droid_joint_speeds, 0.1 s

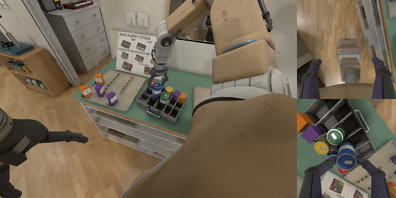R joints -42 132 5 105 -37 10 74, 371 -499 142, 12 -8 -99, 52 86 -1, 47, tips 0 -32 146, 0 31 146. L joints 124 -3 -87 102 -84 32 -73, 283 24 310, 0 0 -100, 0 -100 0, 126, tips 0 75 146, 0 -74 147. Torso joints 501. Base. Head -50 48. Camera 72 -63 609, 43 -51 -75, -77 -64 0

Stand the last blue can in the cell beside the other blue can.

[-0.35, -0.03, 0.09, -0.11, 0.16, -0.16, 0.00, 0.75, 0.000, 0.000, 0.000, 0.000, 0.000, 0.000, 0.00, 0.00, 0.00, 0.00, 0.00, 0.00, 0.00, 0.00, 0.000, 0.000, 0.000, 0.000, 0.000, 0.000, 0.000, 0.000, 0.000, 0.00, 0.00, 0.00]
